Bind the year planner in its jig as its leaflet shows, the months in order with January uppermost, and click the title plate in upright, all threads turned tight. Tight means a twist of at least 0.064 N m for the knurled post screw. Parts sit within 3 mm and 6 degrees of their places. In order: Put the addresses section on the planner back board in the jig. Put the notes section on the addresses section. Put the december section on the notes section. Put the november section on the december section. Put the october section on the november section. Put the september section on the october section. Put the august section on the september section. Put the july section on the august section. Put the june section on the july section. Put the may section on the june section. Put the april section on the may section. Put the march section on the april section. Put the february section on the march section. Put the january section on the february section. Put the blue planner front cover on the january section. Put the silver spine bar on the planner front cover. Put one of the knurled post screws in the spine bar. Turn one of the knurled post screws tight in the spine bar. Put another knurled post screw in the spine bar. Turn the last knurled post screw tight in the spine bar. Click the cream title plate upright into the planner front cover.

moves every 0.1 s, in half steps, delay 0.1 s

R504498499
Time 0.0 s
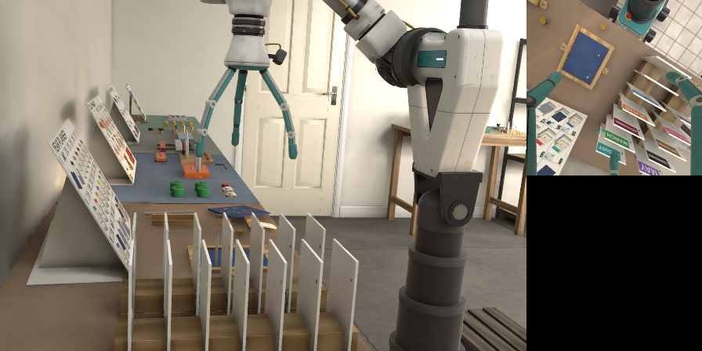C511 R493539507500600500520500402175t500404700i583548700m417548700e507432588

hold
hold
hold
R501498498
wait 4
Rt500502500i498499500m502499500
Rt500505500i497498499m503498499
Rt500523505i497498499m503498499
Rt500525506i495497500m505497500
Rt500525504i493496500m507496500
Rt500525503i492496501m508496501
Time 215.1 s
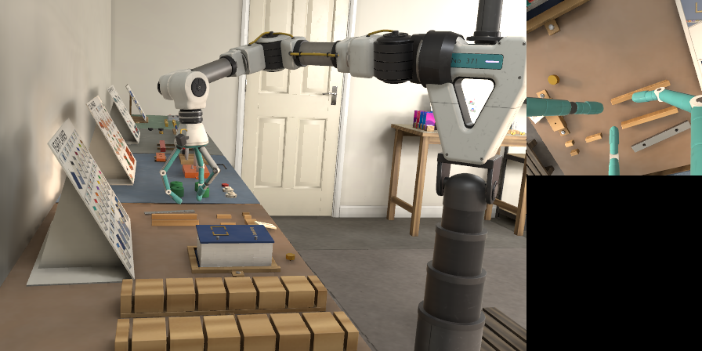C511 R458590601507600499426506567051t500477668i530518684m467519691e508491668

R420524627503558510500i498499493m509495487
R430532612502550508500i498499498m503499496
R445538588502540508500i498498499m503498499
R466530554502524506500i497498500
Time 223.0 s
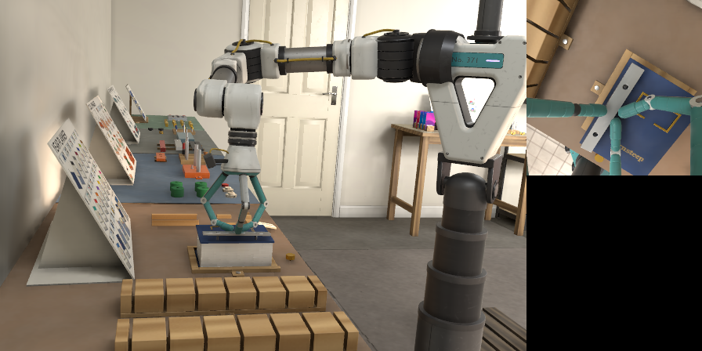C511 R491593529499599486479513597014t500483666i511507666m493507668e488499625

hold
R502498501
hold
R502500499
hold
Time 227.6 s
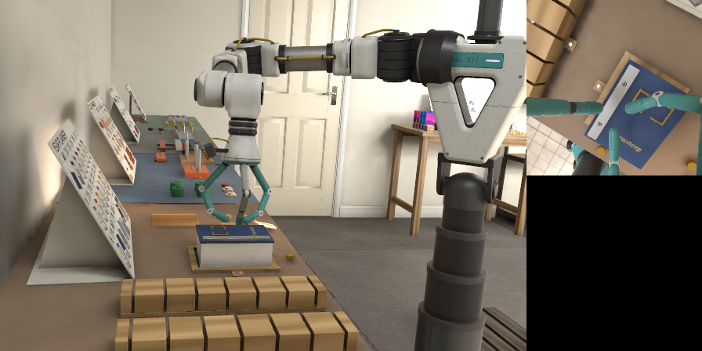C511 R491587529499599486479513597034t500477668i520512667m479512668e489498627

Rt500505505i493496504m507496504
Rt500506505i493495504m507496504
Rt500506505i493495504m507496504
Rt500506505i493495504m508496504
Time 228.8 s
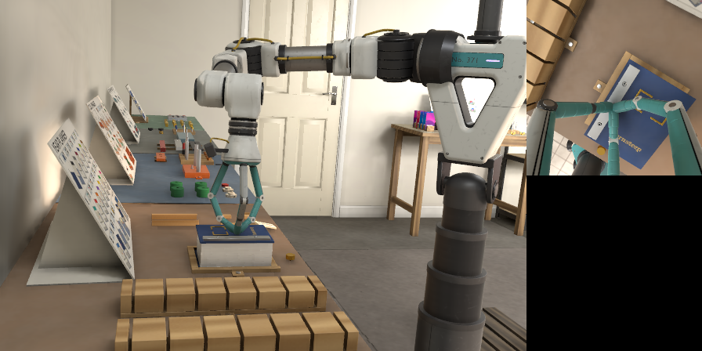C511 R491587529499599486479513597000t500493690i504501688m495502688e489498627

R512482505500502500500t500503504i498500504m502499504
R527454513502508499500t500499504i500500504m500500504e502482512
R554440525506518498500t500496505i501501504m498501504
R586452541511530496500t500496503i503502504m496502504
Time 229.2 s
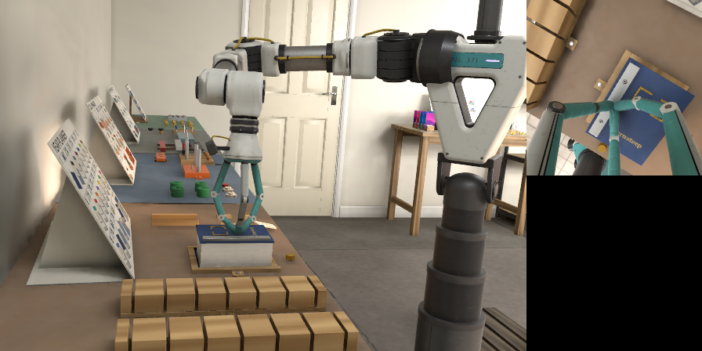C511 R492585530499599486480513597000t500493696i505503694m494503695e489497627

R610472552516536497500t500497502i504502504m497502503
R623486559518540497500m498501502
R613504553516538497500
R591528543511532496500
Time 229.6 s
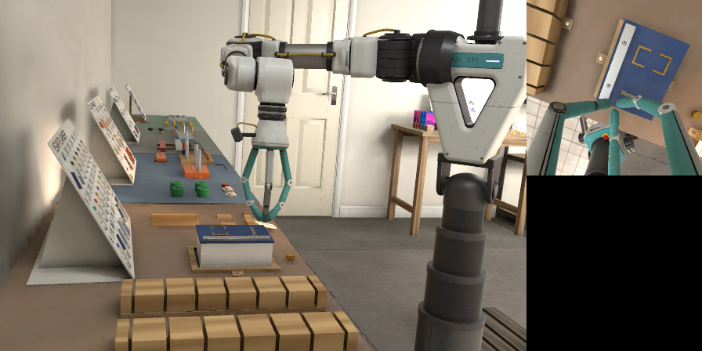C511 R507579538499600493499507600009t500489699i510505699m491506699e489495628

R561552529510522497500
R534566517
R517560507
R507538502
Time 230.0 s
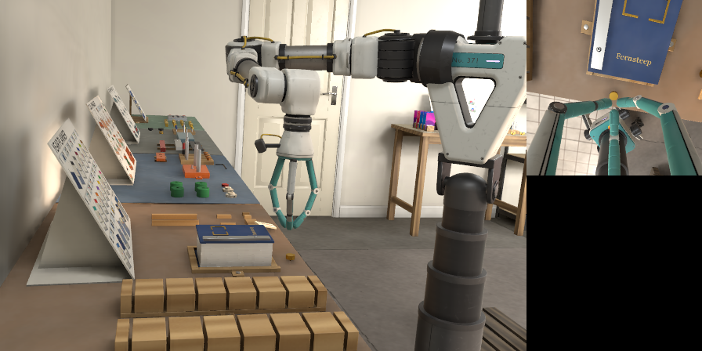C511 R519586544499600499514501599009t500489699i510505700m490506699e488498626

hold
hold
hold
R502498501
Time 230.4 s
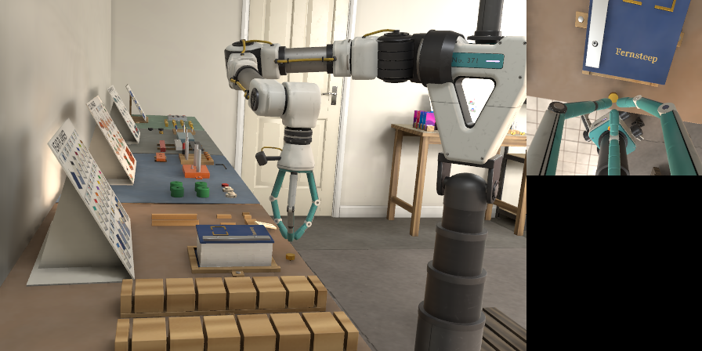C511 R520591544500600500514500599009t500489699i510505700m490506699e488499625

R502500501
R502516501e501500502
R504532499e499504498
R504542499e499506496
R504542499
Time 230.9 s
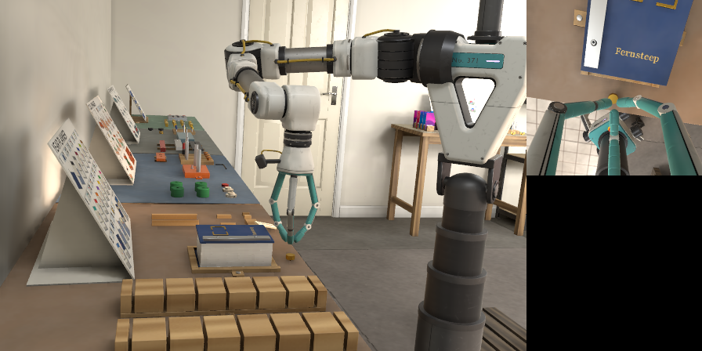C511 R520593544500600500514500599009t500489699i510505700m490506699e488500624

R504532501
R504522499
R503512491
R505504482
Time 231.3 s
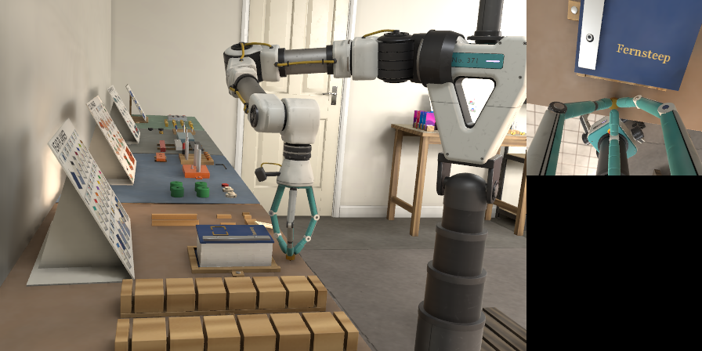C511 R520599544500600500514500599009t500489699i510505700m490506699e488501623

R507502475i499500500
R508502470i498498500m499497501
R509502474i497497499m498496501
R508496479i496495499
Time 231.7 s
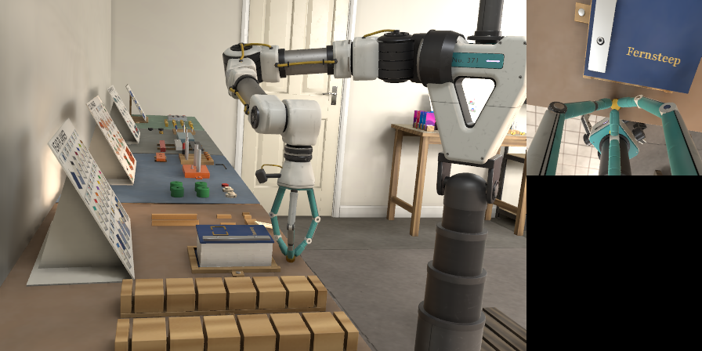C511 R521600541500600500514500599011t500489699i511507699m490506699e488502619

R506480486i495494499m501497500
R504460493i496496500m503500500
R504438499
R504428501i503504501m501503499
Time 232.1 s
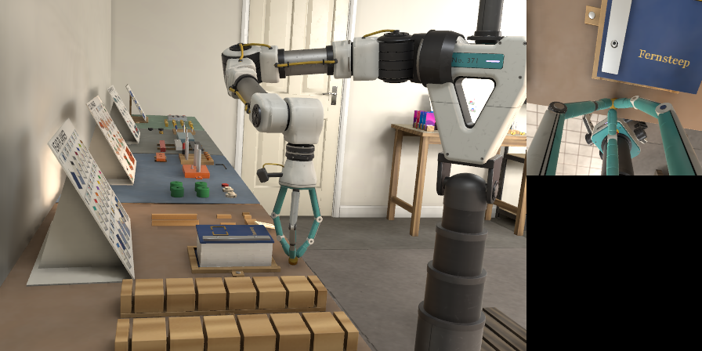C511 R521597538500600500514500599006t500489699i506502699m490503700e487502617

R504444501
hold
hold
hold
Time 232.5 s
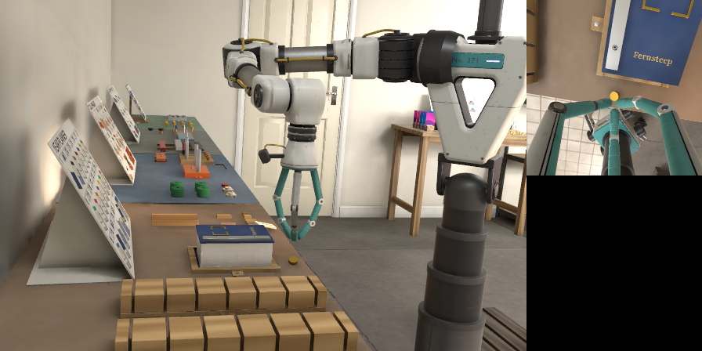C511 R521588538500600500514500599008t500489699i509505700m491505699e487499618

hold
Rt500482498i519511496m481511497
R502492501500498500500t500476479i520512477m480512478
R502474501500484500500t500484469i514508469m486508469
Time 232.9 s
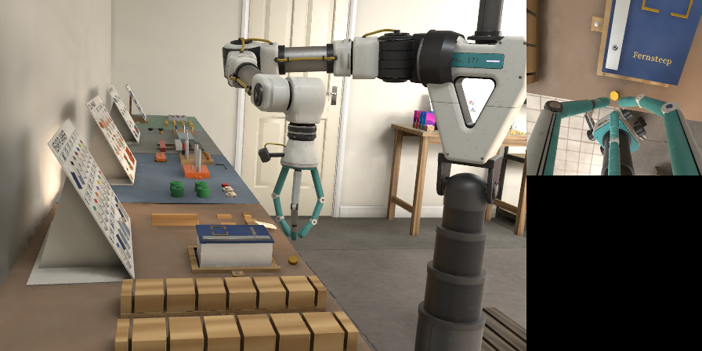C511 R521588538500600500514500599029t500479698i518510697m482510697e487499618

R502454501500468500500t500497474i503502475m497501475
R502462499500448500500t500508488i496497489m504497489
R502484499498434501500t500505498
R502506501501424502500t500500499i498499499m502499499e501496502
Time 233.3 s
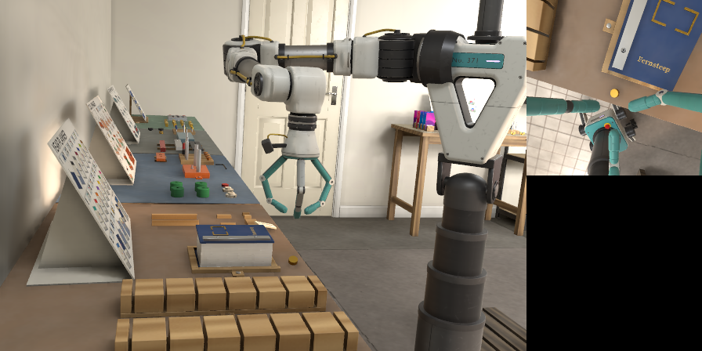C511 R521583538500600499494501600040t500474668i523513668m477513668e487497619

R502516501501418502500t500502500i498499500m502499500
R504518501500416500500t500509496i492495496m509495496
R504520499500416500500t500502500i499499500m501500500
R502520501500418500500t500499501
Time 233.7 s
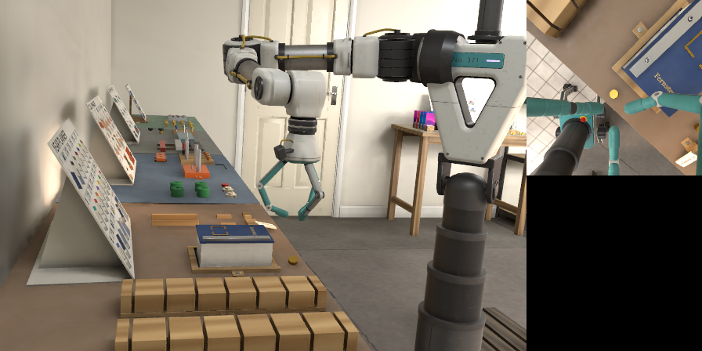C511 R521585538500600500450500586026t500480666i517510666m484509666e487497618

R502520501500418500500
R502520501500416500500
R502520499500416500500e500500500
R502520499500416500500
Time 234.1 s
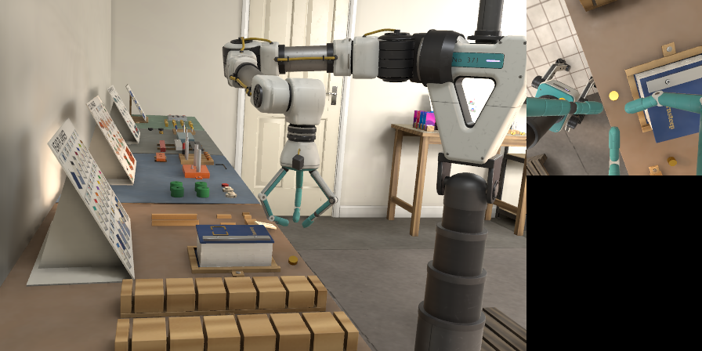C511 R521589538500600500415500553034t500477668i520511667m480512667e487498618

R502520499498418501500
R504532501500426500500
R504540501500436500500
R504532501501458502500
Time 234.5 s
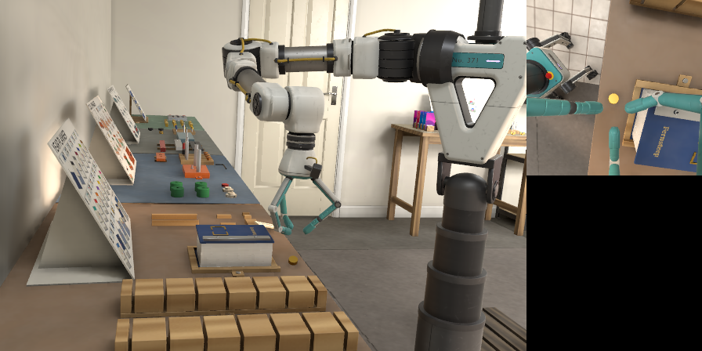C511 R521594538500600500401500511034t500477668i520511667m480512667e487499617

R502518499
hold
hold
hold
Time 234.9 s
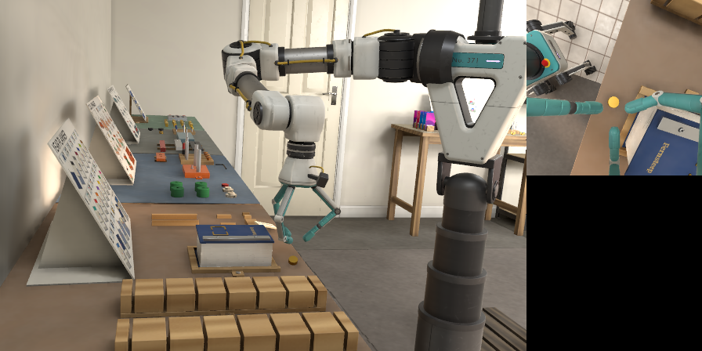C511 R521597538499600500400499497034t500477668i520511667m480512667e487500616

hold
R502482501
R502468501
R502456501
R504456501
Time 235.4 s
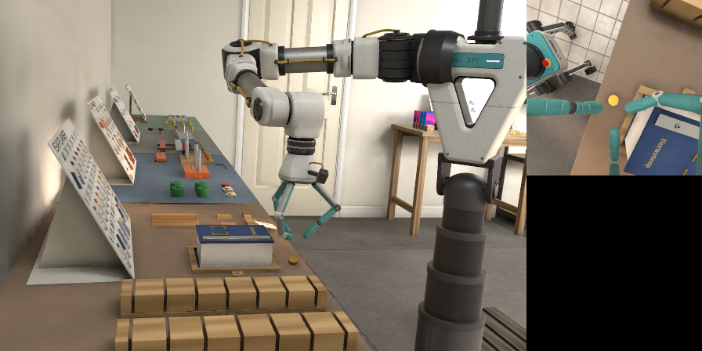C511 R521594538499600500400499497034t500477668i520511667m480512667e487500617

R504468501
R504480499
R502492499
hold
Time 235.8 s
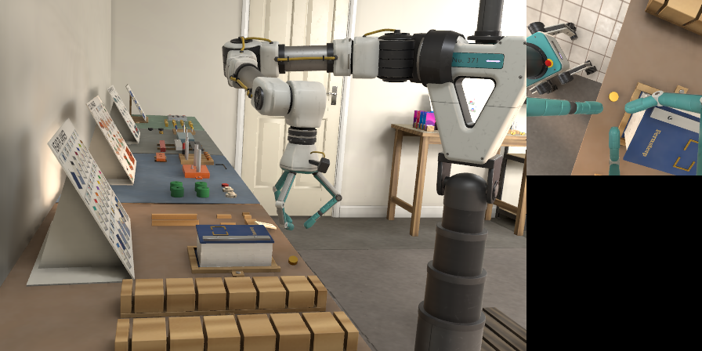C511 R521590538499600500400499497034t500477668i520511667m480512667e487498617

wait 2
Rt500505506i493496505m507496505
hold
Rt500505505i493496504m507496504
Rt500506505i492496504m507495504
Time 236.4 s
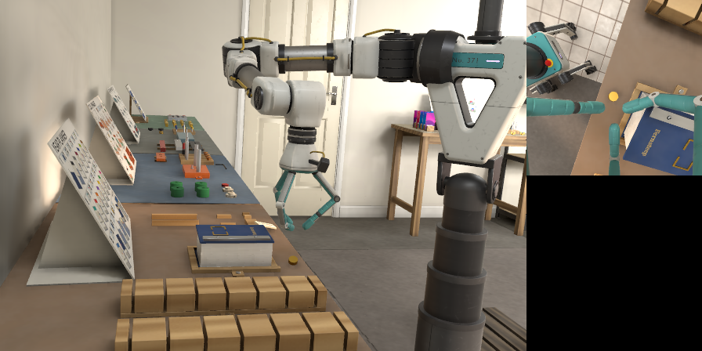C511 R521590538499600500400499497024t500480673i515509672m485509672e487498617

Rt500506505i492496504m507495504
Rt500506505i492496504m507495504
Rt500506504i492495503m508496503
Rt500506504i492495503m508496503
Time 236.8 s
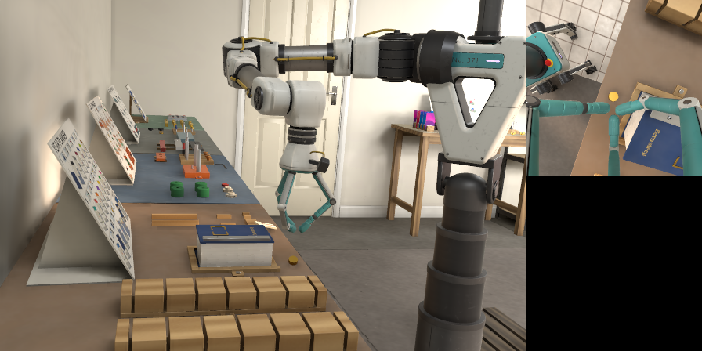C511 R521590538499600500400499497006t500487679i506504676m493504677e487498617

Rt500506504i492495503m508496503
Rt500506504i492496503m508496503
Rt500507503i491496502m509496502
Rt500507503i492497502m509497502
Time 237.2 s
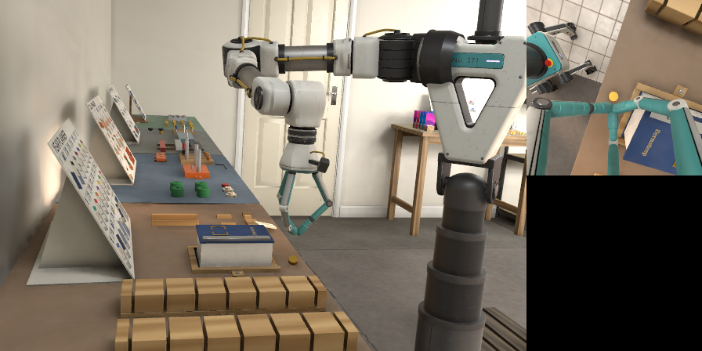C511 R521590538499600500400499497000t500492686i504501684m495501684e487498617

Rt500507503i494498503m507498503
Rt500507503i496499503m505499503
R502488501t500503504i498499504m502499504
R502474501499500498500t500499504i500500504m500500504
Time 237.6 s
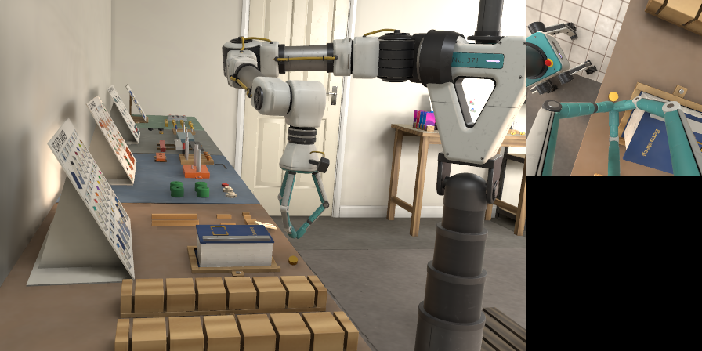C511 R521590538499600500400499497000t500494693i505503691m495503691e487498617

R504480499t500496505i501501504m499501504
R504508499t500496503i503502504m497502504
R504528499t500497502i504502504m497502504
hold
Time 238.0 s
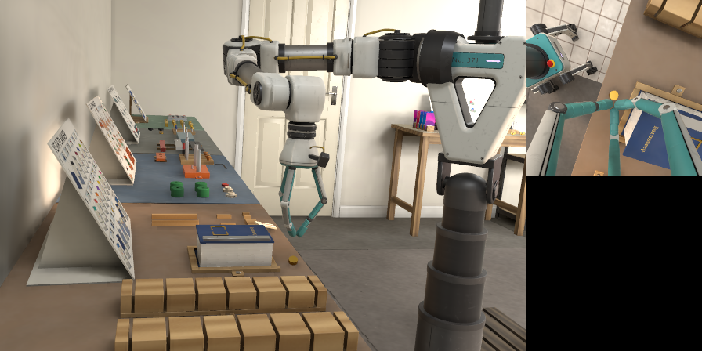C511 R521588538500600499400500497004t500490699i507504697m493504697e487497618

R502512501
hold
hold
hold
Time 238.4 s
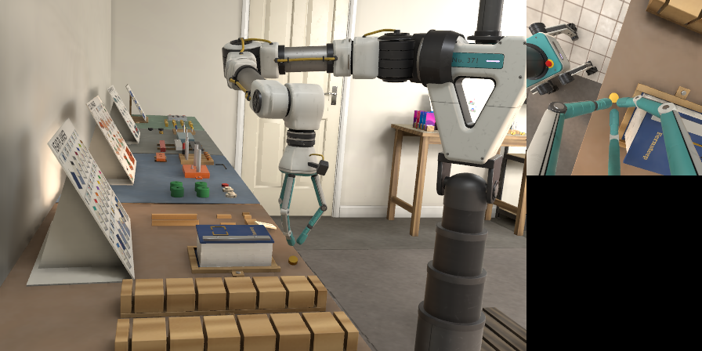C511 R521591538500600500400500497009t500489699i510505700m491505700e487499618

R504516499e499496498
R504532499e499504498
R504542499
R504542501
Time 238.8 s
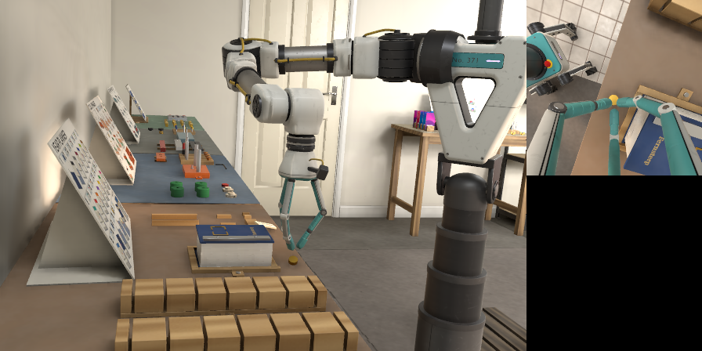C511 R521595538500600500400500497009t500489699i510505700m491505700e487499617

R502532501
R502522499
R504512493
R506508486m499500500
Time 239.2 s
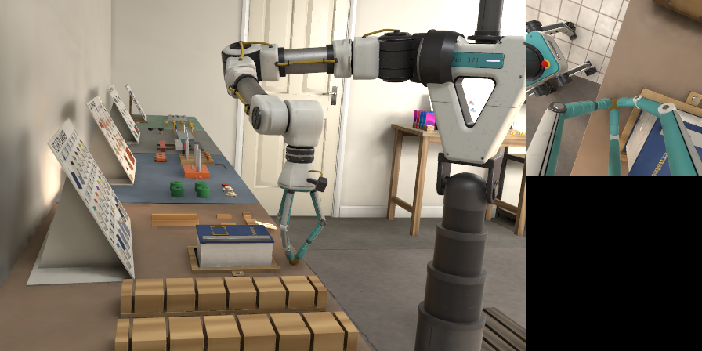C511 R521599538500600500400500497009t500489699i510505700m491506699e487501615

R508508479t500499501
R511506474500498500500m502497500
R510506472t500499502m505495500
R510504472m509493499
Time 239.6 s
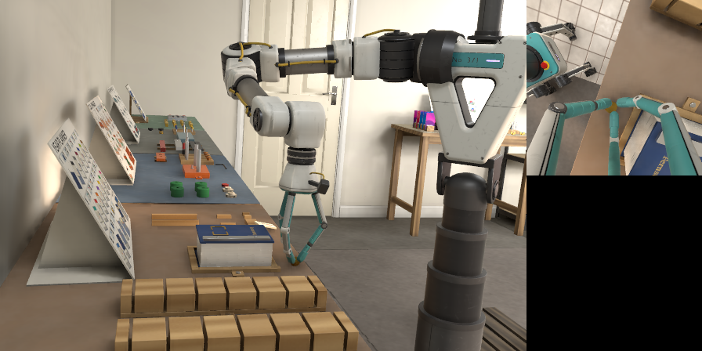C511 R522600535500600500400500497012t500489700i510505700m487507700e487501612

R510504472m513492499
R510506472
R509504474
R506498477
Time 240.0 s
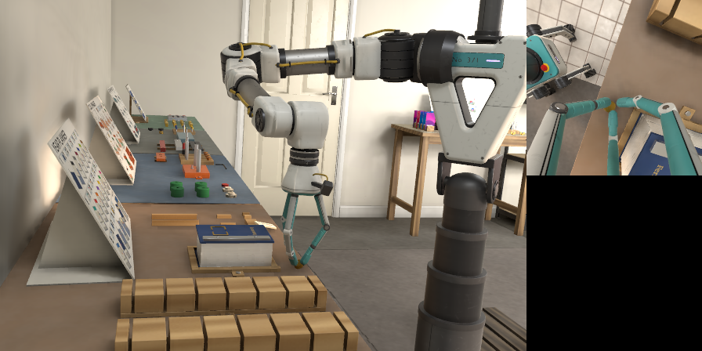C511 R523599531500600501400500496013t500487701i510505700m487505702e487502607

R504482484
R504464493
R504440499t500506497m497501498
R504428501t500508495m490502498
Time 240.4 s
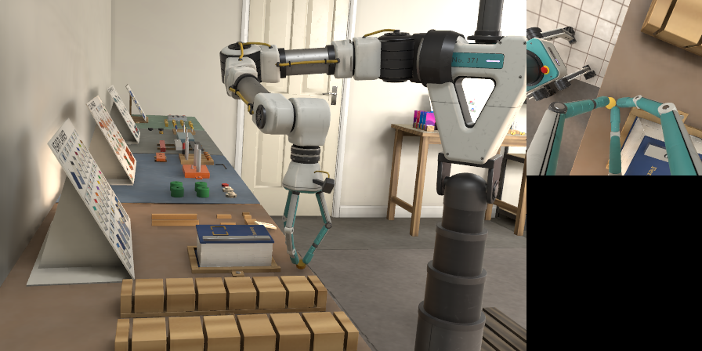C511 R523596528500600500400500496010t500484702i510505700m495505701e487502605

R504444501m489500498
R502468499m495500499
Rt500498501m502500500
Rt500497502m505500501
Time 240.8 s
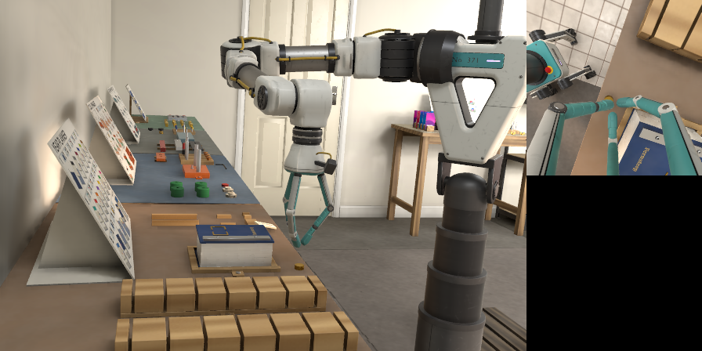C511 R524588528500600500400500496010t500492697i510505700m485506699e487498607

hold
hold
Rt500475490i522513485m479513485
R502494501501502502500t500479470i517510470m483510470
